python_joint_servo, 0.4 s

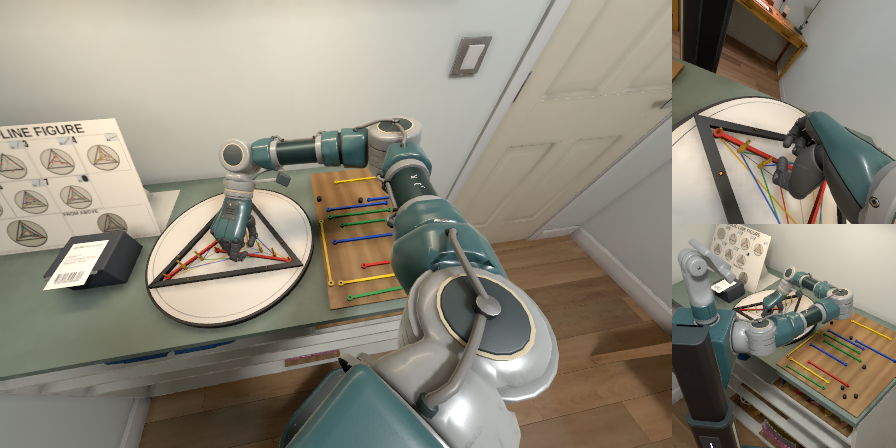R joints 83 48 -92 91 128 -77 -86, 467 -110 46, -7 8 -99, -51 85 11, 6, tips 17 31 107, 18 62 108, 7 43 74, -10 40 66, -21 39 60. Torso joints 623. Base. Head -45 51. Camera 107 -57 519, 44 -44 -78, -71 -71 0
arm.servo_j([1.444, 0.844, -1.605, 1.585, 2.241, -1.351, -1.496])
arm.gripper.move(0.006)
arm.move_thumb(0.017, 0.031, 0.107)
arm.move_index(0.018, 0.062, 0.108)
arm.move_middle(0.007, 0.043, 0.074)
arm.move_ring(-0.010, 0.040, 0.066)
arm.move_little(-0.021, 0.039, 0.060)
torso.move(0.623)
base.move(0.000, 0.000, 0.000)
head.move(-0.784, 0.892)

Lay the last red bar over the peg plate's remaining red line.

arm.servo_j([1.469, 0.928, -1.569, 1.674, 2.253, -1.405, -1.476])
head.move(-0.782, 0.891)
